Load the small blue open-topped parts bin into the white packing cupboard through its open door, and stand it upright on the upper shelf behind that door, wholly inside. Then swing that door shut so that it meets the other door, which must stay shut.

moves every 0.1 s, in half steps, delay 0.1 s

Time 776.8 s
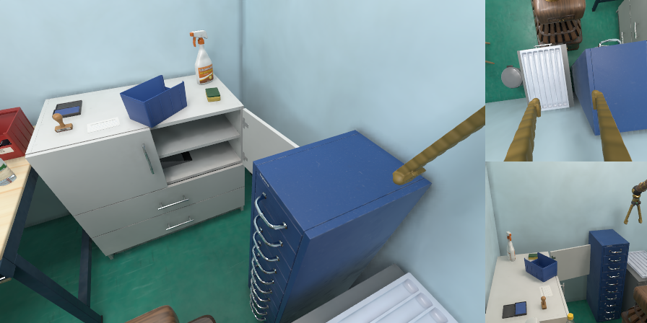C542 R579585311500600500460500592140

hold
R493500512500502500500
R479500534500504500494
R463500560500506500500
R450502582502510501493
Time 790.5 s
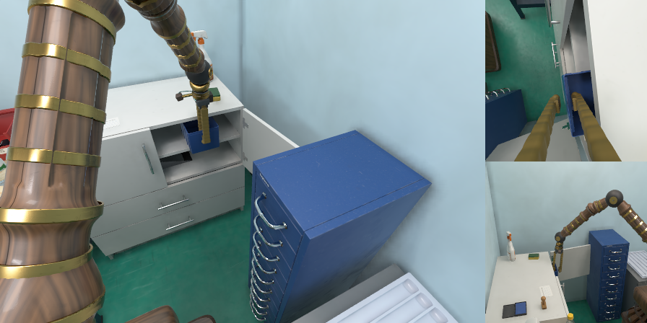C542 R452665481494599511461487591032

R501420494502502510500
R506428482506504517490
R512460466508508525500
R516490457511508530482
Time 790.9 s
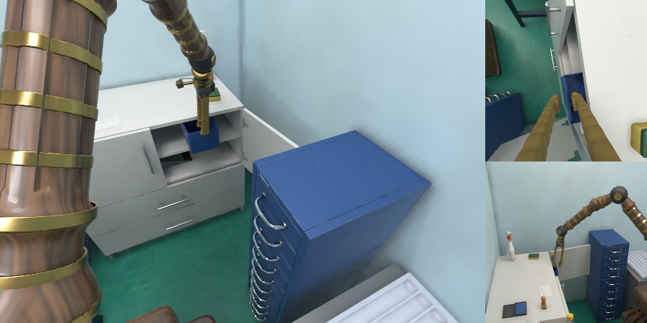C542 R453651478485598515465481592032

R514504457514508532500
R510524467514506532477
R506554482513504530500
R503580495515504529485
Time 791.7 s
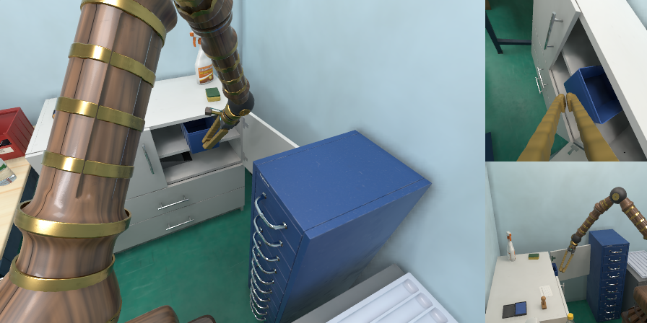C542 R456670471451580534485453587000

R479516548505500505500
R477502551
R478498553
R478500553
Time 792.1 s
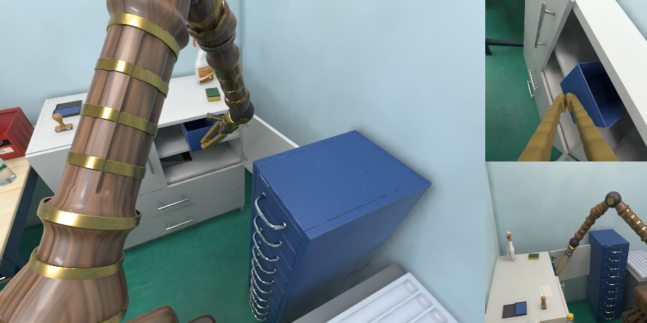C542 R451675482447576537487449585000

R478500553
R477498551
R480498544
R485500532
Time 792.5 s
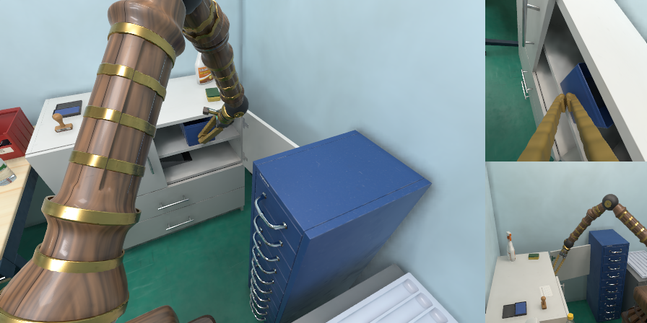C542 R447675491447576537487450585000

hold
R499498504
hold
hold
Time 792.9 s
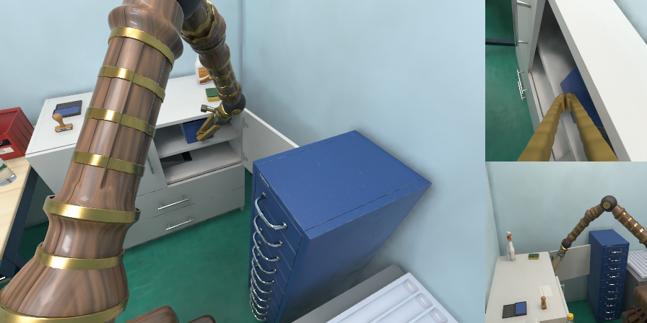C542 R445675496447576537488449585000

hold
R509490479
R520480456
R535470434498500499500
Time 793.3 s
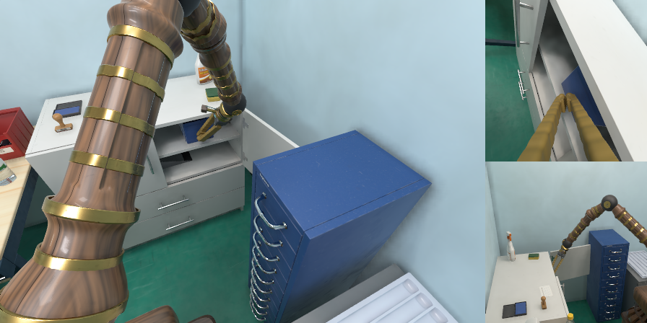C542 R446674493447576538488449585000

R546466421495500495500
R566458424493500489500
R581458437491500482500
R590458447490500478500
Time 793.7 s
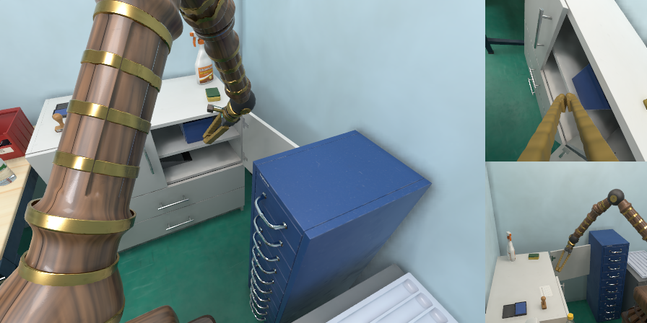C542 R458667478451579536486452586000

R593458450490500476500
R593458450490502476500
R595460452491502473500
R595458452491500473500
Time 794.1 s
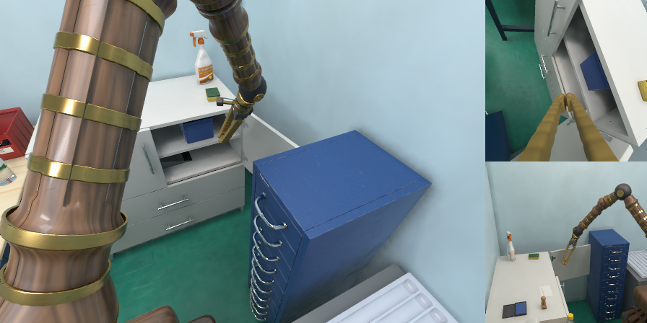C542 R477658467465588532480459589000

R595458452491498473500
R595458452491500473500
R595458452493500473500
R595458452493498473500
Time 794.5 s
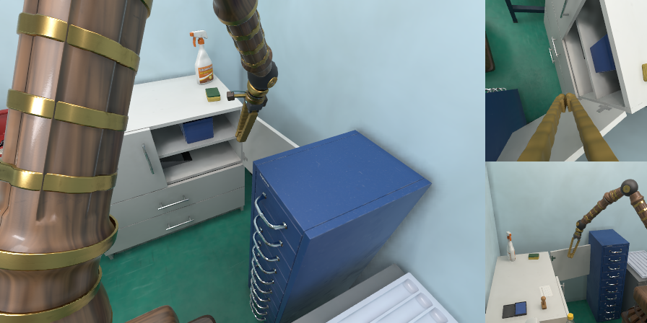C542 R500648455483595528472468591000

R595458452493498473500
R596458454495498470500
R596458456495498470500
R603462465496498474500
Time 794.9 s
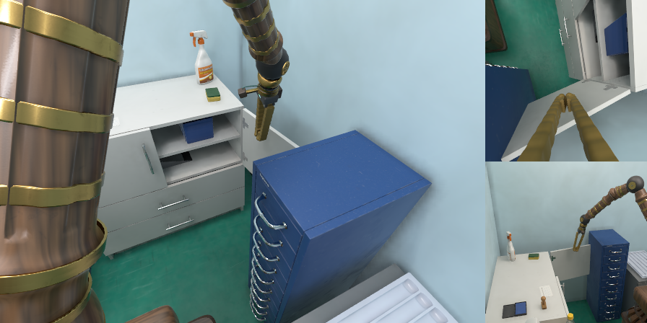C542 R518640447499597526465476591000

R608468478497498478500
R609478498498498484500
R607490517498500490500
R598510530499500494500
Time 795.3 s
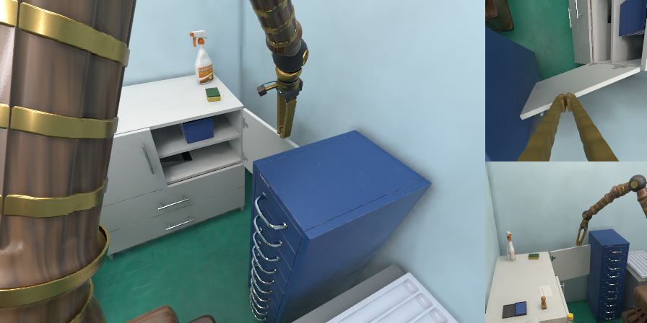C542 R543634444510597524461482590000

R586530532
R553558522
R523576509
R504572501
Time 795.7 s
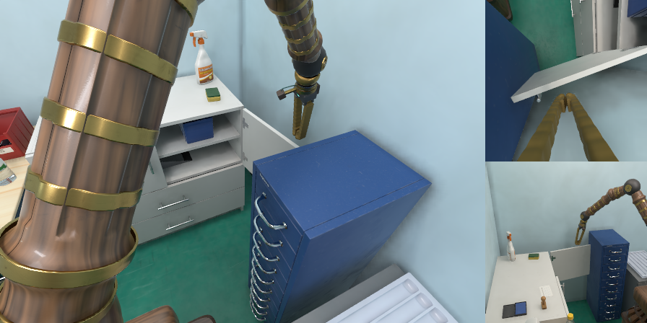C542 R555643449511597523461483590000

R500556500
R500530500
hold
hold
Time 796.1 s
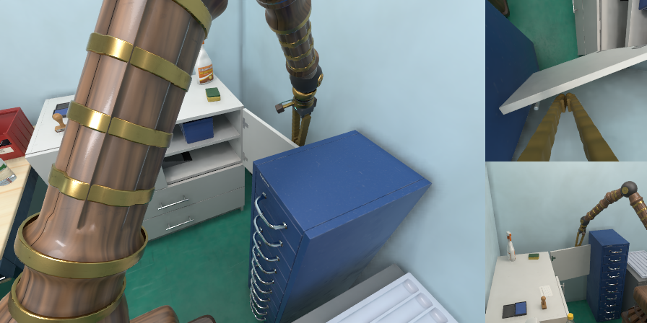C542 R555653449512596524461482590000

hold
R480500486
R460500473
R443498460
R429500454
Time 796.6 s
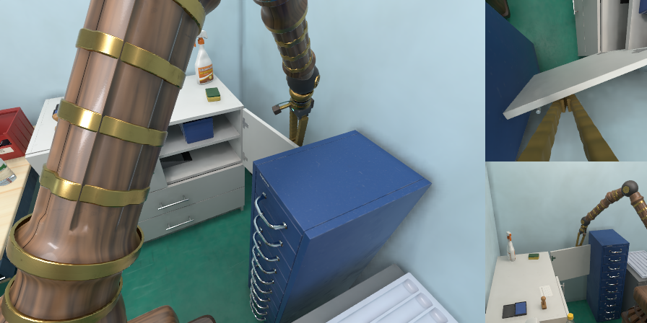C542 R551653446512596524461482590000

R414498451
R404500453
R401498458
R399498465
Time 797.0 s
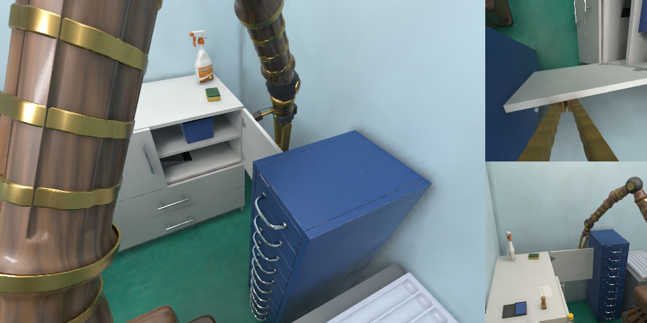C542 R531653435513596524461482590000

R394500472
R392500481
R392500489
R392498498
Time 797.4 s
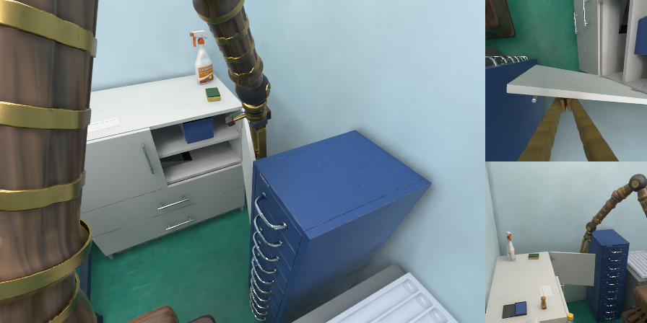C542 R511653430513596524461483590000

R392500504
R394500512
R396500519
R396498528
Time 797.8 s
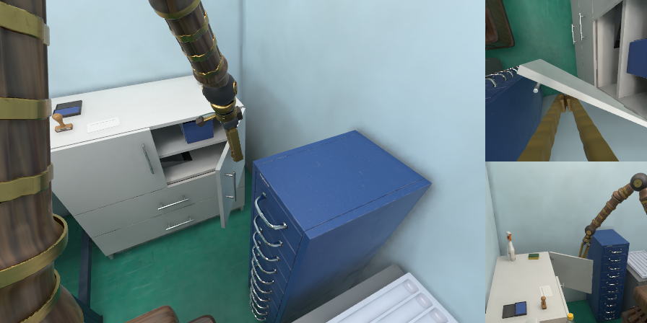C542 R488653431513596524461483590000

R397498535
R399500541
R403500549
R409500555
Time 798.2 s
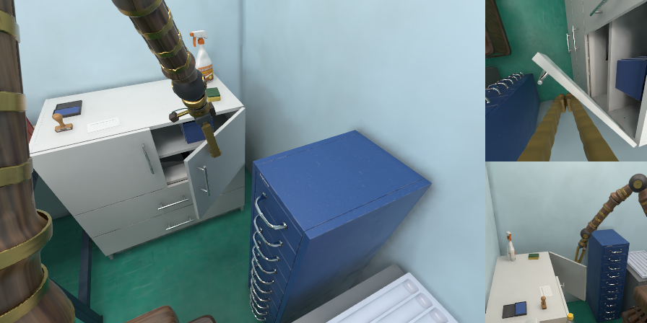C542 R467653438513596524461483591000

R416500560
R424502558
R438500556
R451500551
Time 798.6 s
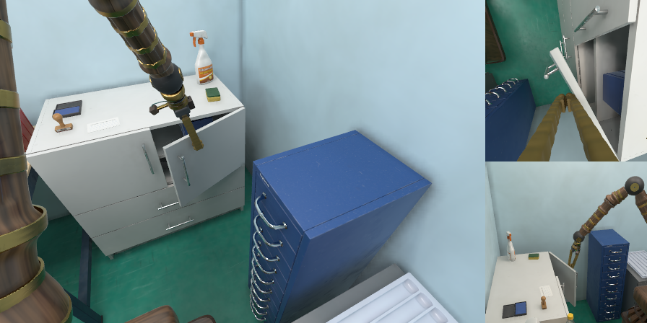C542 R446653452513596523461483591000

R460500545
R466498539
R471498534
R477500530
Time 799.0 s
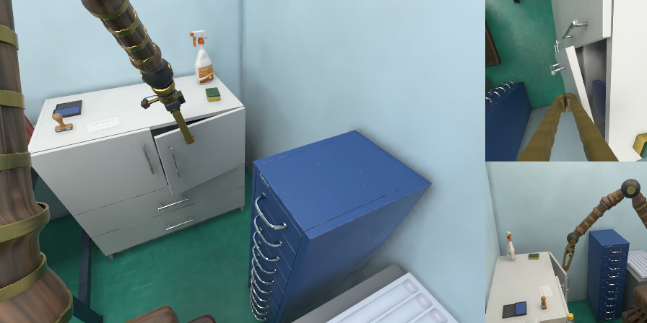C542 R438653461513596523461483591000

R482500527
R487500522
R488498519
R488498519
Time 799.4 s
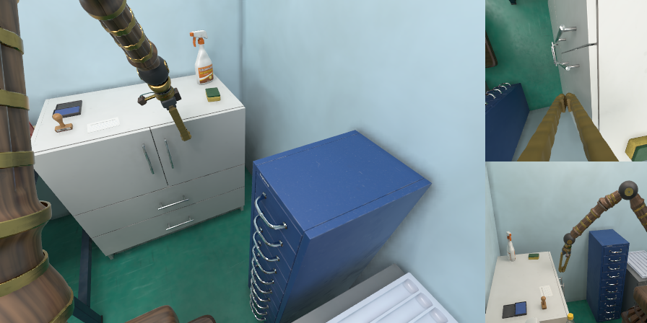C542 R435653466512596524461483591000

R488500517
R490500517
R490498517
R491498515
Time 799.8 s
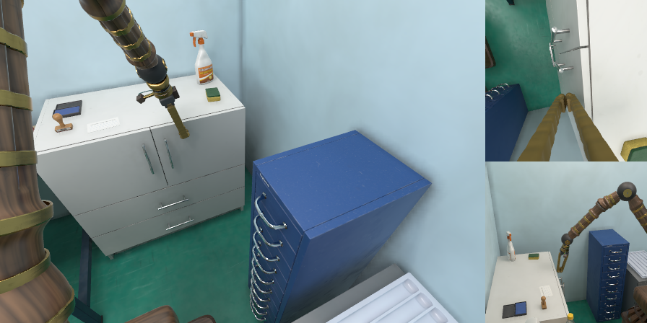C542 R432653470512596524461483590000

R496500509
hold
hold
hold
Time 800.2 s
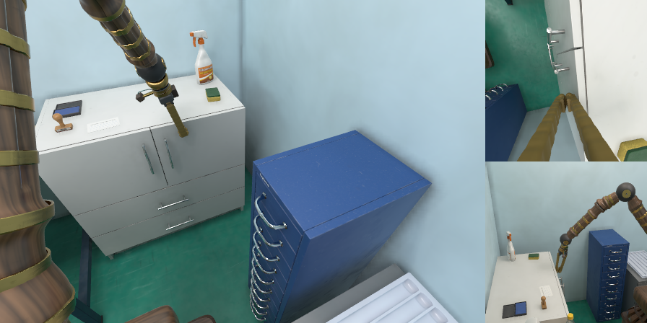C542 R431653472512596524461483590000

R506492482500500500510
R514482464500500500519
R524470447
R527462436500500500539
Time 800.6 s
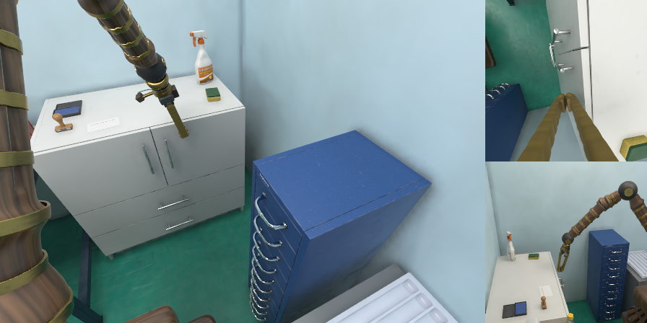C542 R434650465512596524461482590004

R526448436
R525438442498500499540
R521430452498500499539
R517430459498500500540
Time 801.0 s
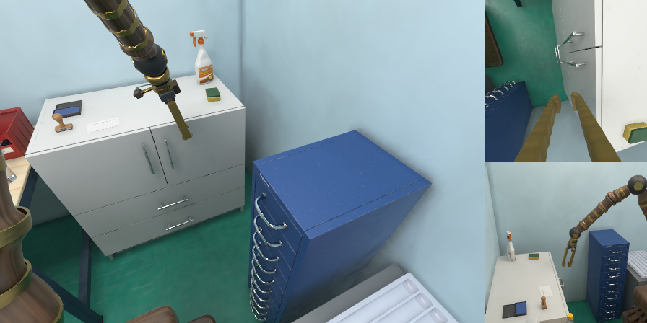C542 R439639454512596524460482590034

R513442468
R511460477
R505480488
R503492495
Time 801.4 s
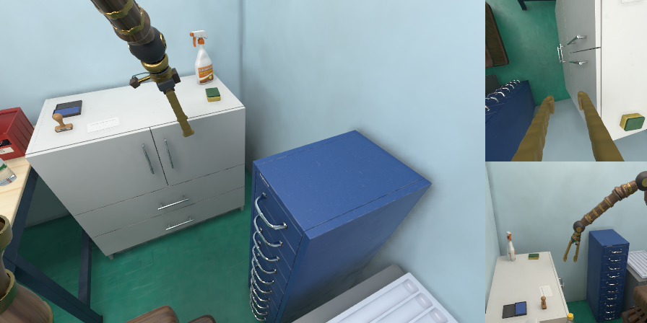C542 R441628448512596524461482590070

R500498500
hold
hold
hold
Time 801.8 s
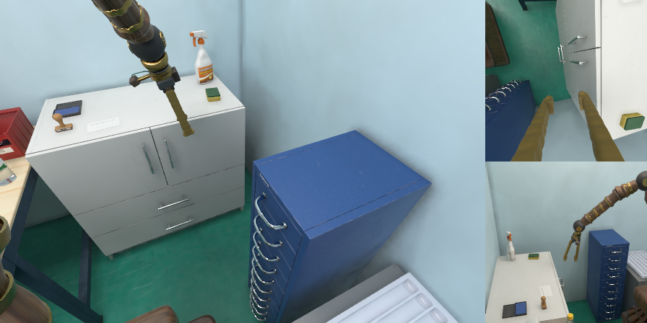C542 R441628448512596524461483590070

hold
hold
hold
hold
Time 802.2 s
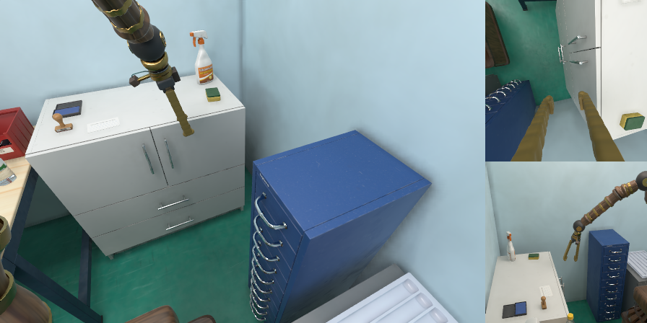C542 R441628448512596524461483590070

hold
hold
hold
hold
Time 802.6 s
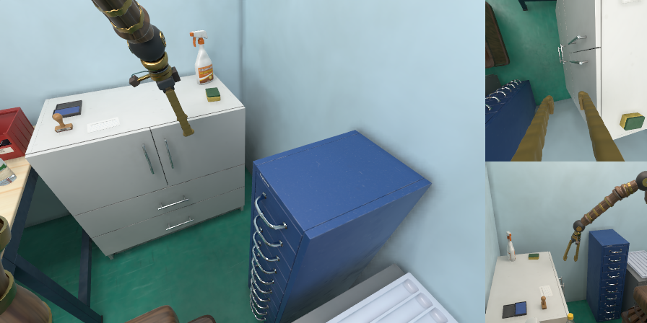C542 R441628448512596524461483590070

done
